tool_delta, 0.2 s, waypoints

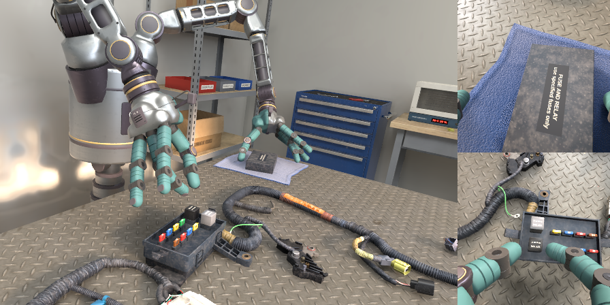R -70 328 834, 53 82 -24, -31 -7 -95, 38, tips 0 -34 232, 37 164 207, 0 32 235, -37 164 207. L 227 433 1493, 6 69 -72, -99 11 1, 202, tips 0 126 228, 37 -164 207, 0 -117 235, -37 -164 206. Camera 475, 3 28 96, 99 -11 0

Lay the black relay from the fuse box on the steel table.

R500500500500500500500t500499500i500500500m500500500r500500500 L517498485500500500500t500495504i500500500m500500500r500500500
